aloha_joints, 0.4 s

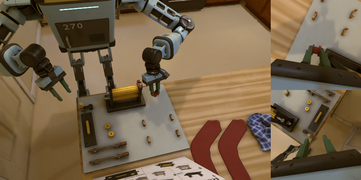R joints 74 44 -56 127 -118 88 26, 438 -130 180, 30 31 -90, 71 -70 0, 44. L joints 60 60 -55 124 -135 86 69, 451 307 88, 37 8 -93, 23 -97 0, 23. Torso joints 463. Base. Camera 971 38 872, -57 17 -80, 24 97 4
[1.039, 1.043, -0.954, 2.162, -2.353, 1.506, 1.205, 0.21, 1.290, 0.762, -0.976, 2.224, -2.052, 1.532, 0.454, 0.40, 0.463, 0.000, 0.000, 0.000]

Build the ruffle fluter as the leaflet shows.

[1.214, 0.987, -0.881, 2.286, -2.169, 1.752, 1.219, 0.00, 1.288, 0.763, -0.977, 2.223, -2.054, 1.530, 0.452, 0.40, 0.464, 0.000, 0.000, 0.000]
